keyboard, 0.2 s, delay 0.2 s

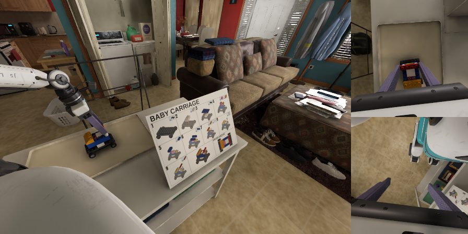R 250 244 -51, 0 100 0, -82 0 57, 128. L -353 412 447, 19 97 15, 63 0 -78, 63. Base. Head 35 38. Camera 529, 0 61 79, 100 0 0

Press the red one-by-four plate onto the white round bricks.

L> d1 f1 w1 k3 j4 x10
